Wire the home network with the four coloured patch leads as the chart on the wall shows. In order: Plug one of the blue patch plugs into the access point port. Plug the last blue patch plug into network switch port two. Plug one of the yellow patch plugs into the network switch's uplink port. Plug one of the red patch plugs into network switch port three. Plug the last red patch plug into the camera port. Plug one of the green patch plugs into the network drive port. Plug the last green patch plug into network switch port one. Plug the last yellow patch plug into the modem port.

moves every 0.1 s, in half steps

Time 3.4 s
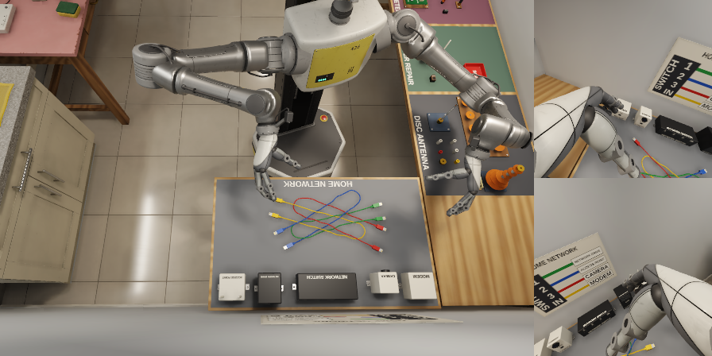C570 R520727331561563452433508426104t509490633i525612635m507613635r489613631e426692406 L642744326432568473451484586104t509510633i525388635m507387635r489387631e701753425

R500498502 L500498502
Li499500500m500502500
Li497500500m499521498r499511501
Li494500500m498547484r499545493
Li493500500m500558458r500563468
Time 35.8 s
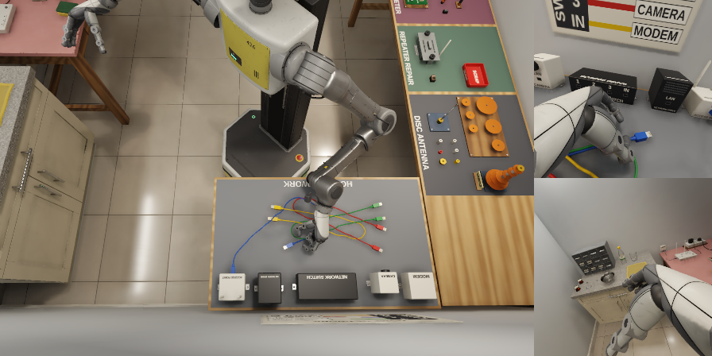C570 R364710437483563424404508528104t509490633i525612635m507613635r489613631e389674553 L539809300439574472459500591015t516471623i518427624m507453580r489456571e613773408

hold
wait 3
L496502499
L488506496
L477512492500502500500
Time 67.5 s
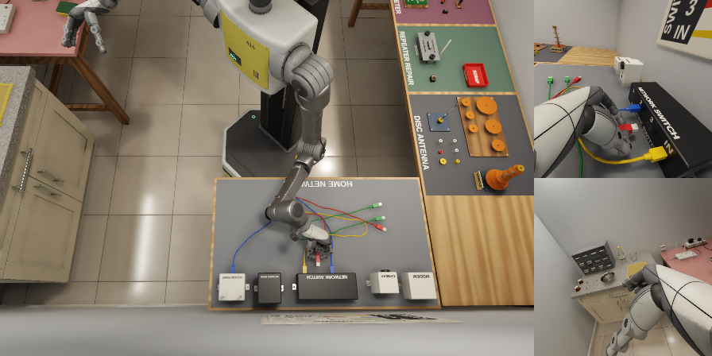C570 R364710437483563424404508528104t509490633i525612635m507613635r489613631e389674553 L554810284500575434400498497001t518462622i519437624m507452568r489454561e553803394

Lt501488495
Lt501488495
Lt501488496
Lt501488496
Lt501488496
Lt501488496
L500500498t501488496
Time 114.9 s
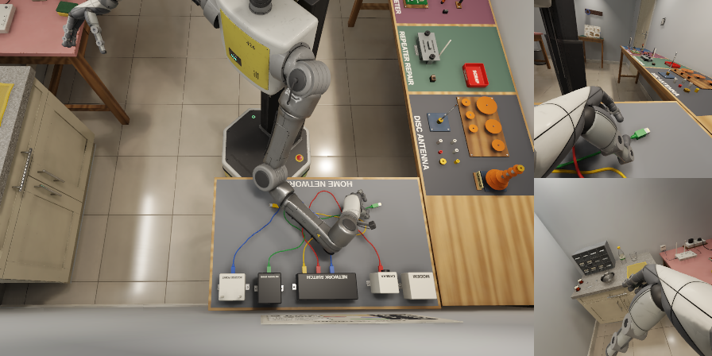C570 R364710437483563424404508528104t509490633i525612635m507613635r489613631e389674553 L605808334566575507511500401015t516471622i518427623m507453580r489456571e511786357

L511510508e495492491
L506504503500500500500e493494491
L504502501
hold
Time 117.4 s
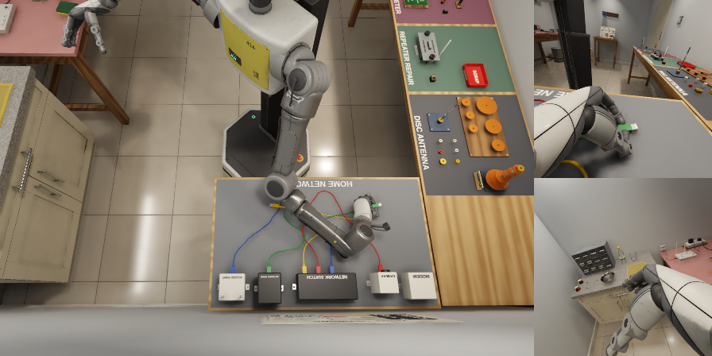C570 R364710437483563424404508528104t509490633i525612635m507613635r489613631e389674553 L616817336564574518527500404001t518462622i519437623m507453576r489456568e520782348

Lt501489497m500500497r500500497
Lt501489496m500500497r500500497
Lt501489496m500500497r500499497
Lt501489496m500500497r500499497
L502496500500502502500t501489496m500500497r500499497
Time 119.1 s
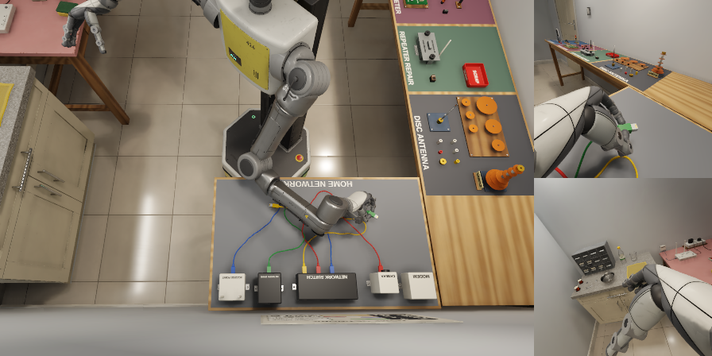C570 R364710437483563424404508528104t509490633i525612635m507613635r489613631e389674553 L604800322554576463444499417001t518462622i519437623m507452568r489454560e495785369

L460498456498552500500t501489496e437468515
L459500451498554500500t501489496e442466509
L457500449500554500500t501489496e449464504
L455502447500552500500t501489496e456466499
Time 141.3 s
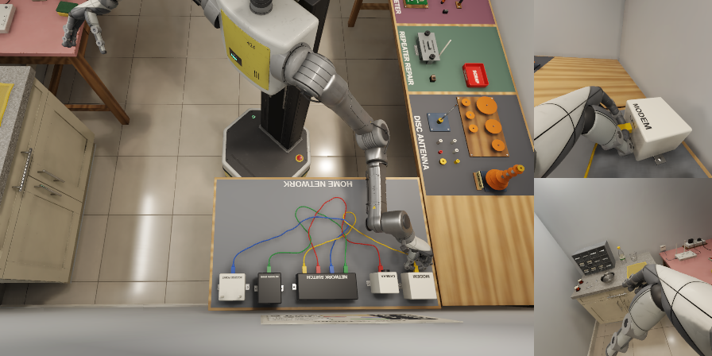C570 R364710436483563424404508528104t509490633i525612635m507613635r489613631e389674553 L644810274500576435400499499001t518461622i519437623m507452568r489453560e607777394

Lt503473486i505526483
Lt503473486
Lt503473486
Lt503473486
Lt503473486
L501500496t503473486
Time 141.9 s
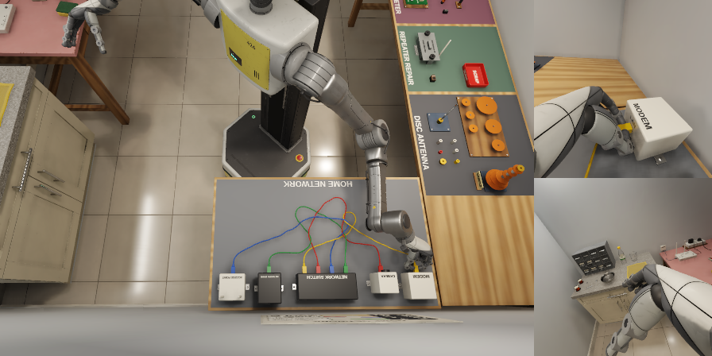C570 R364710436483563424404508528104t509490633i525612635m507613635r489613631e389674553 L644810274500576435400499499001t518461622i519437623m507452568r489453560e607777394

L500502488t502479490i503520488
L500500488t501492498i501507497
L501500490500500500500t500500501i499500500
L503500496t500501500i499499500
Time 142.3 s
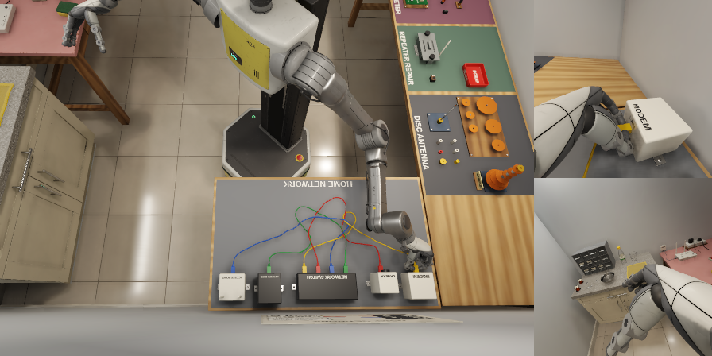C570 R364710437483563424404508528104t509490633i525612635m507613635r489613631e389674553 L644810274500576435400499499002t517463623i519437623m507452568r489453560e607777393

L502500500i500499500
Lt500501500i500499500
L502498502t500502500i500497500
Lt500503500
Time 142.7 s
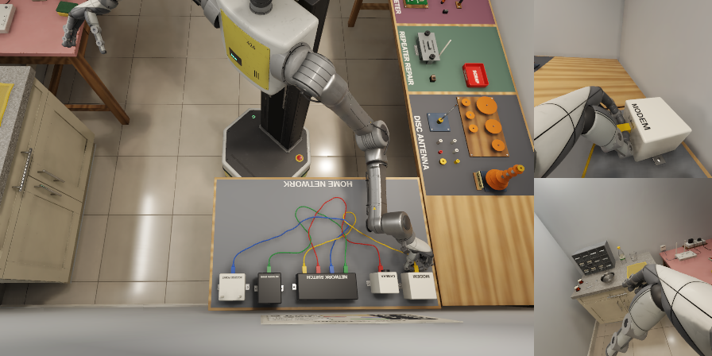C570 R364710437483563424404508528104t509490633i525612635m507613635r489613631e389674553 L644810273500576435400499499006t517465622i519434623m507452568r489453560e607777393

hold
Lm500501503r500501502
Li499500500m500501506r500502506
Lm499500507r500503508
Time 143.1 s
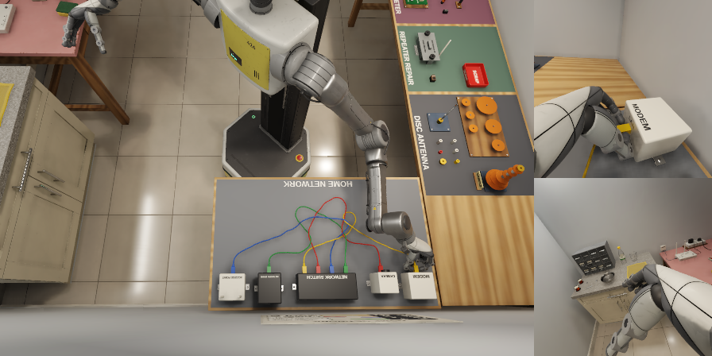C570 R364710437483563424404508528104t509490633i525612635m507613635r489613631e389674553 L644810274500576435400499499007t517466622i519433623m507453572r489455564e607777393

L501498504m499500507r500502507
Lm500500506r500501505
Lm500501504r500500503
Lm500500502r500500502
Lm500500502
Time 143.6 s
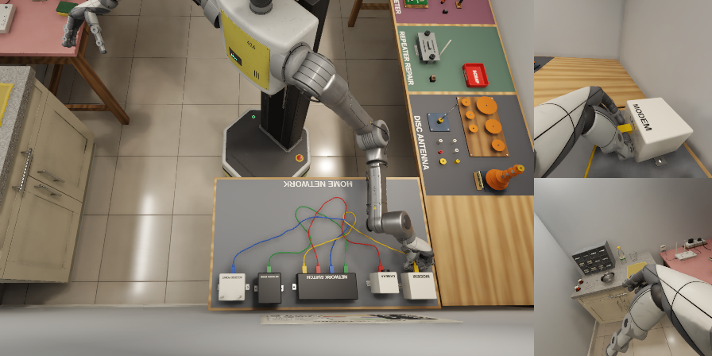C570 R364710437483563424404508528104t509490633i525612635m507613635r489613631e389674553 L644810274500576435400499499007t517466622i518433623m507453579r489457571e607777394

L501494504
L500484510
L501468522
L501450536e523482534
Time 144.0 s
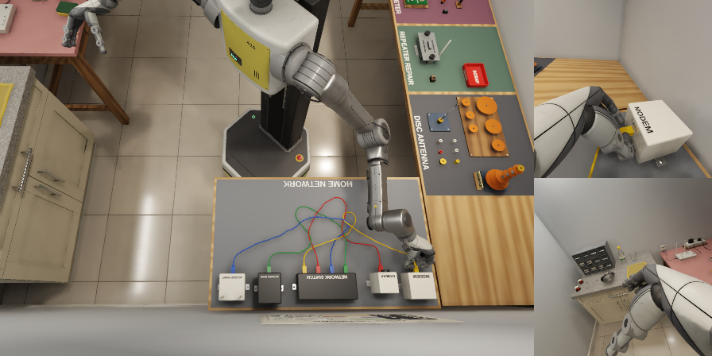C570 R364710436483563424404508528104t509490633i525612635m507613635r489613631e389674553 L644807276500576435400499499007t517467622i518433623m507453580r489457571e608776396

L502434555t499504500i499496500e531476551
L501422573t499507500i499492500e533474566
L499420587t499510500i499490500e531472577
L500422593t499509500i499491500e526470583
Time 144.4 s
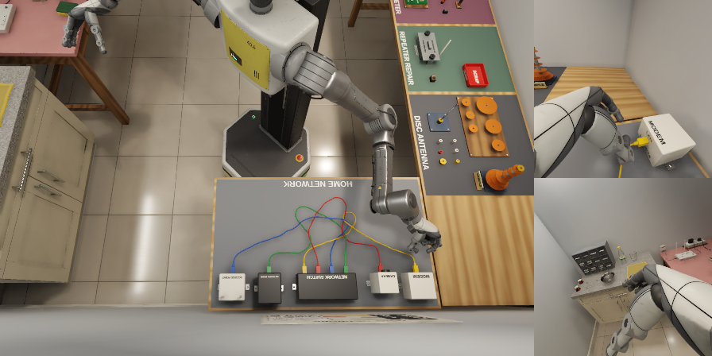C570 R364710437483563424404508528104t509490633i525612635m507613635r489613631e389674553 L644792290500576435400499498017t516473622i517425623m507453580r489457571e614771409

L501432589e521470578
L501444577
L501458559
L500472540
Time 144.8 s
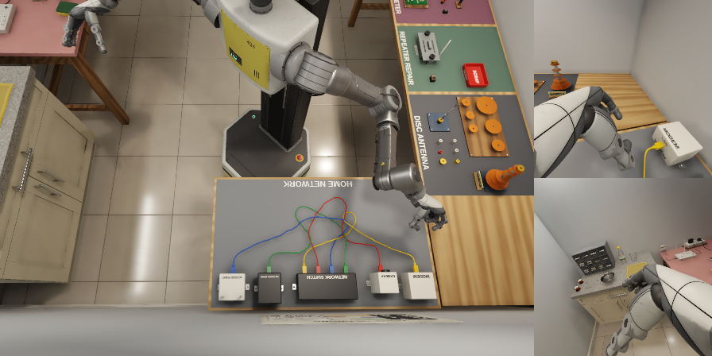C570 R364710437483563424404508528104t509490633i525612635m507613635r489613631e389674553 L644780306500576435400499499026t515478622i517420623m507453580r489457571e617766424

L501484522
L501494508
hold
hold
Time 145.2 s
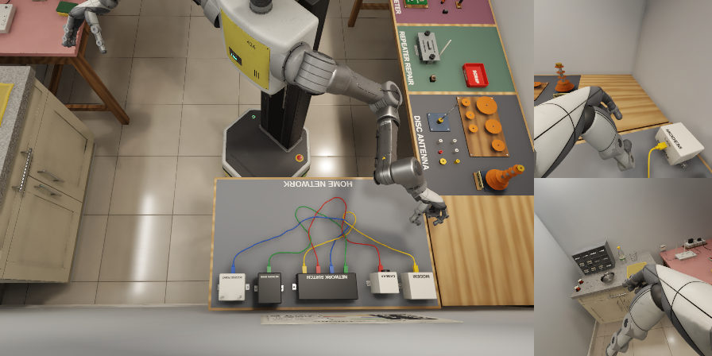C570 R364710437483563424404508528104t509490633i525612635m507613635r489613631e389674553 L644778309500576435400499499026t515479622i517420623m507453580r489457571e618765426

hold
hold
L500500500
hold
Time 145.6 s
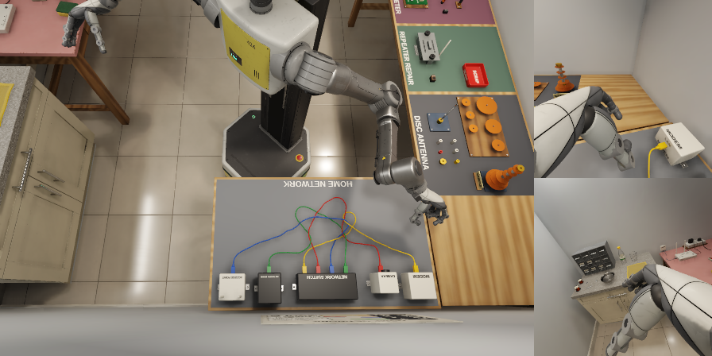C570 R364710437483563424404508528104t509490633i525612635m507613635r489613631e389674553 L644778309500576435400499499026t515479622i517420623m507453580r489457571e618765426

hold
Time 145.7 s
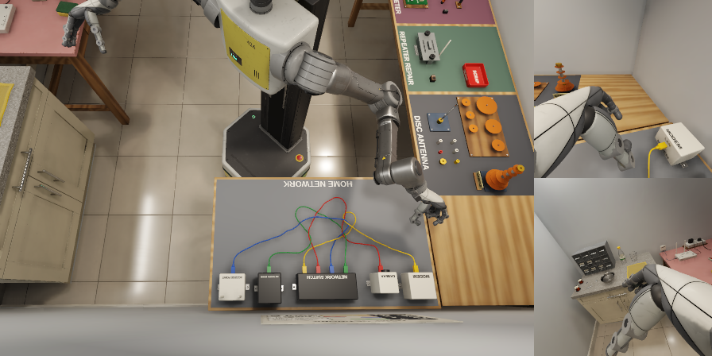C570 R364710437483563424404508528104t509490633i525612635m507613635r489613631e389674553 L644778309500576435400499499026t515479622i517420623m507453580r489457571e618765426

hold
hold
hold
hold
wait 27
done
